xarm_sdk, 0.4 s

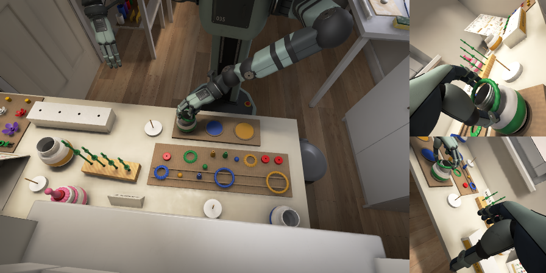R 392 -349 963, 0 0 -100, 86 52 0, 81, tips 13 -10 103, 18 89 104, 3 90 105, -11 90 102. L 488 -76 839, 32 -31 -90, -62 65 -44, 58, tips 12 -4 104, 21 -74 105, 5 -75 105, -8 -34 50. Base. Camera 895 71 1478, -46 -9 -88, -23 97 2
right.set_servo_cartesian([391.6, -349.4, 963.5, 179.7, 0.0, 121.2])
right.set_gripper_position(850)
right.move_thumb(12.5, -10.4, 103.3)
right.move_index(17.7, 89.0, 104.3)
right.move_middle(3.3, 89.6, 105.3)
right.move_ring(-10.5, 89.9, 102.2)
left.set_servo_cartesian([487.6, -75.6, 839.0, -153.6, 0.6, -135.8])
left.set_gripper_position(612)
left.move_thumb(12.5, -3.7, 104.2)
left.move_index(20.6, -74.0, 104.8)
left.move_middle(5.4, -74.8, 105.1)
left.move_ring(-8.2, -33.8, 49.8)
base.move(0.0, 0.0, 0.0)

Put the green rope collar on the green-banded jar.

right.set_servo_cartesian([391.3, -350.1, 963.4, 179.7, 0.1, 121.2])
left.set_servo_cartesian([489.9, -79.3, 849.7, -171.1, 2.1, -136.1])
left.set_gripper_position(456)
left.move_thumb(12.8, -13.5, 104.2)
left.move_index(20.0, -67.6, 104.8)
left.move_middle(5.4, -70.3, 104.9)
left.move_ring(-8.2, -34.8, 47.5)
